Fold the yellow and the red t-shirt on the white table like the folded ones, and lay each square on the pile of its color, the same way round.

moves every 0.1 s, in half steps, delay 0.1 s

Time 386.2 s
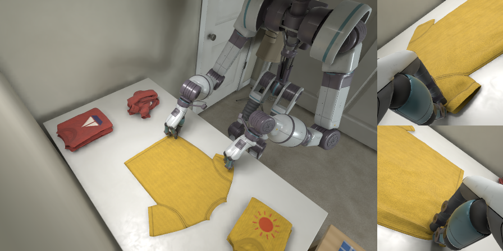C548 R492708422500600500426500432000t520548654i533563655m505561653e552697538 L558709379500600500573500568000t518452653i526436655m506437654e683696417

R496490498 L495476496
R494484499 L491464491
R491480496503500499500 L487456489
R488480492504500495500 L484454488504500497500
R488482488506500492500 L478456480504500495500
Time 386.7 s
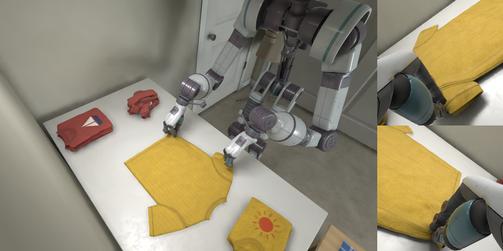C548 R490704421501600501427501432000t520549654i533563655m505561653e550697536 L556701378500600500574500568000t518452653i526436655m506437654e679696414

R486486487506500492500 L474460476505500494500
R487490489507500495500 L471462472505500494500
R488492492507500495500 L469464472505500494500
R491494491506500492500 L469468472505500494500
R491494491506500492500 L467472472506500492500
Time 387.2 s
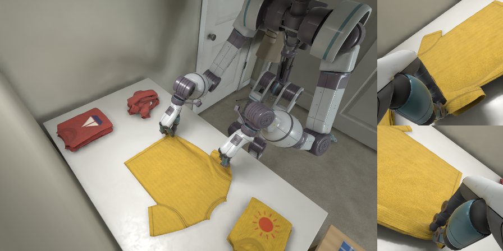C548 R487701419507599507427510433000t520549654i533563655m505562653e544694528 L549690371506600505573493568000t518452653i526436655m506437654e663693405

R491494491505500494500 L464476469509500491500
R493496492505500494500 L463478466509500491500
R494498495505500494500 L465482467506500492500
R494498495505500494500 L467486472505502494500
R495500497504500495500 L475490479504500495500
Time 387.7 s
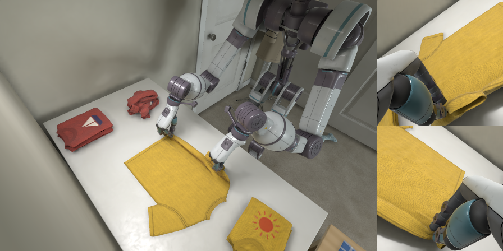C548 R486700417514598512428518433000t520549654i533563655m505562653e540692522 L540684363514598512572482567000t518452653i526436655m506437654e647687396

R496500498 L485494486504500497500
Rm501495497 L494498495
hold
hold
hold
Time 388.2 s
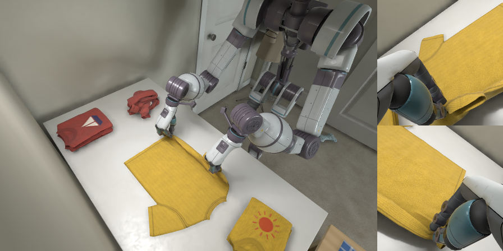C548 R485700416515598514428520433000t520549654i533563655m506562653e538691520 L537683360515598514572479566000t518452653i526436655m506437654e641685393

hold
hold
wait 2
R498500499503500499500 L495502496501500498500
R497500496504500497500 L489504490502500496500
R494502495504500495500 L479506483504500495500
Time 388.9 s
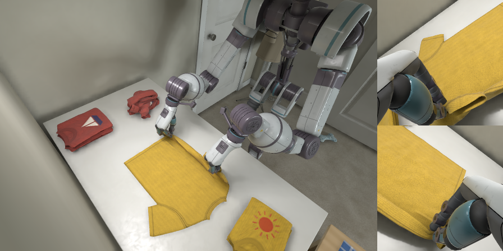C548 R485700416515598514428521434000t520549654i533563655m506562653e538691519 L537683360516598514572479566000t518452653i526436655m506437654e641684393

R492502494505500494500 L472510475508500493500
R491502491506500492500 L468514471509500491500
R491502491506500492500 L466516470507500490500
R491504491509500491500 L466520470507500490500
R491500491509500491500 L468522471509500491500
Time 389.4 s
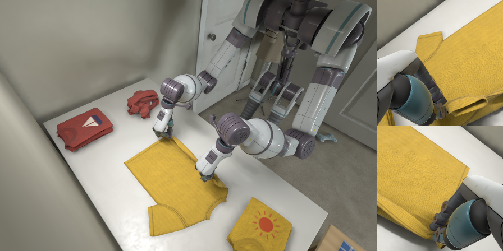C548 R483700415522595520430530435000t520549654i533563655m506562653e535688515 L529687353524595521570468564000t518452653i526436655m506437654e631680390

R491502491508500493500e476482486 L469526472508500493500
R491504491506500492500e470480494 L471530472506500492500
R490506493507500490500e469478491 L470532474506500492500
R490506493507500490500e474480489 L471534477506500492500e477472478
R490510493508502493500e480484486 L475536479505500494500e488470470
